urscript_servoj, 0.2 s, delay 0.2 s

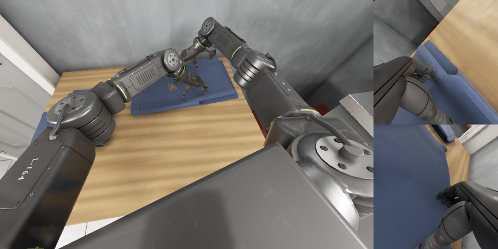R joints 73 31 -60 35 101 -76 -82, 663 -282 28, 10 -1 -99, 26 96 2, 81, tips 13 -11 103, 18 89 104, 3 89 105, -10 90 102, -24 88 86. L joints 79 -15 -88 47 106 -57 -54, 494 -236 28, 6 -4 -100, 26 97 -2, 81, tips 13 11 103, 18 -89 104, 3 -89 105, -10 -90 102, -24 -88 86. Torso joints 628. Base. Camera 117 -30 482, 47 -21 -86, -41 -91 0
servoj([1.2725, 0.5460, -1.0435, 0.6096, 1.7567, -1.3229, -1.4229]) # right
rq_move(0) # right
set_thumb([0.013, -0.011, 0.103]) # right
set_index([0.018, 0.089, 0.104]) # right
set_middle([0.003, 0.089, 0.105]) # right
set_ring([-0.010, 0.090, 0.102]) # right
set_little([-0.024, 0.088, 0.086]) # right
servoj([1.3738, -0.2576, -1.5402, 0.8157, 1.8485, -0.9959, -0.9362]) # left
rq_move(0) # left
set_thumb([0.013, 0.011, 0.103]) # left
set_index([0.018, -0.089, 0.104]) # left
set_middle([0.003, -0.089, 0.105]) # left
set_ring([-0.010, -0.090, 0.102]) # left
set_little([-0.024, -0.088, 0.086]) # left
set_torso([0.628])
set_base([0.000, 0.000, 0.0000])

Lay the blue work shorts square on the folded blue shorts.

servoj([1.2690, 0.5418, -1.0422, 0.5998, 1.7558, -1.3194, -1.4311]) # right
set_ring([-0.010, 0.090, 0.103]) # right
servoj([1.3686, -0.2583, -1.5416, 0.8137, 1.8451, -0.9929, -0.9390]) # left
set_thumb([0.013, 0.010, 0.103]) # left
set_ring([-0.010, -0.091, 0.102]) # left
